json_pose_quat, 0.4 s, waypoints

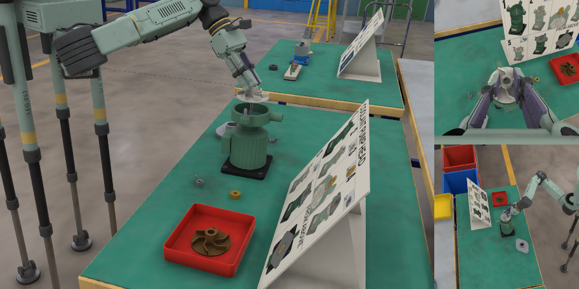R 746 160 254, 66 2 -75, 4 -100 0, 25. Base. Camera 1318 -735 585, -54 71 -44, 79 62 3
{"arm": {"position": [0.746, 0.160, 0.254], "rotation": [0.007, -0.935, -0.016, -0.353], "gripper": 0.025}, "base": [0.000, 0.000, 0.000]}

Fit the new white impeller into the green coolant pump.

{"arm": {"position": [0.746, 0.159, 0.250], "rotation": [0.006, -0.936, -0.016, -0.352], "gripper": 0.015}}
